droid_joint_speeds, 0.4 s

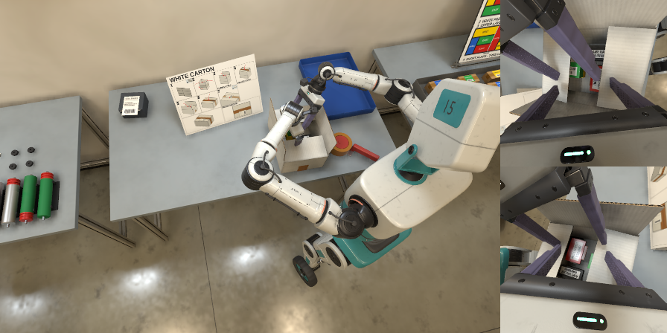R joints 82 15 -76 64 -72 78 -27, 529 43 166, -15 55 -82, 93 -20 -30, 109. L joints 106 34 -107 99 -81 62 -35, 512 81 160, 19 -25 -95, -97 12 -22, 127. Torso joints 399. Base. Camera 25 613 1264, 35 -23 -91, -53 -85 1

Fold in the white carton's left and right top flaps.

[-0.02, 0.01, -0.01, 0.02, -0.01, -0.02, 0.00, 0.15, -0.22, -0.27, 0.08, -0.68, 0.49, 0.38, -0.45, 0.00, 0.000, 0.000, 0.000, 0.000]
